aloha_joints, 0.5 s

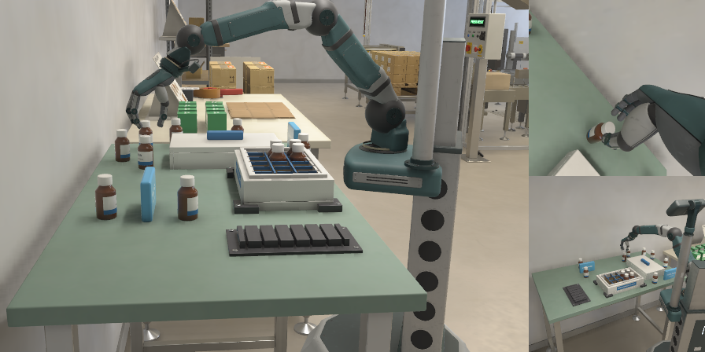R joints -34 32 73 37 0, 615 389 123, 0 0 -100, 83 55 0, 37, tips 15 21 124, 21 73 125, 4 73 125. Torso joints 492. Base. Camera -110 1777 393, 28 -93 -26, -96 -29 2
[-0.589, 0.564, 1.282, 0.653, 0.005, 0.38, 0.015, 0.021, 0.124, 0.021, 0.073, 0.125, 0.004, 0.073, 0.125, 0.492, 0.000, 0.000, 0.000]

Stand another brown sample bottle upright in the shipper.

[-0.572, 0.605, 1.230, 0.663, 0.004, 0.39, 0.015, 0.021, 0.124, 0.021, 0.073, 0.125, 0.004, 0.073, 0.125, 0.492, 0.000, 0.000, 0.000]
